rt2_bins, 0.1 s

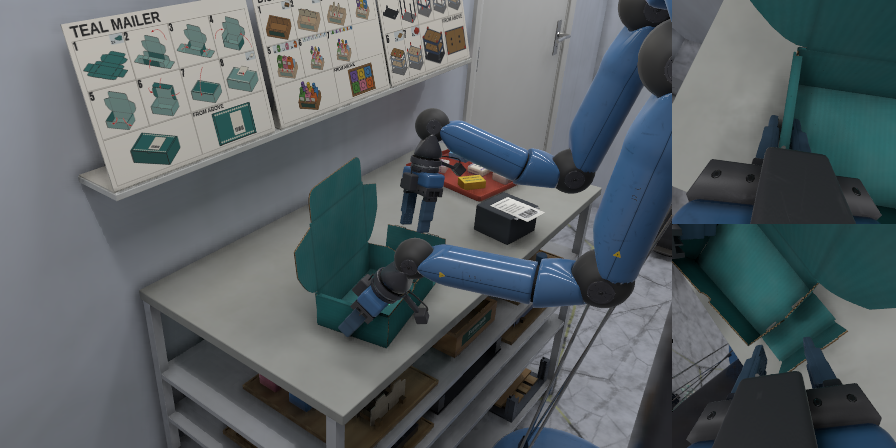R 477 -102 130, 6 26 -96, 73 -67 -14, 54. L 548 175 25, 55 -3 -83, -20 -97 -10, 18. Base. Camera 259 1201 840, 26 -84 -48, -95 -30 0

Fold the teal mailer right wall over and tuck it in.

0 127 122 127 139 135 107 6 128 128 128 128 128 128 212 128 128 128
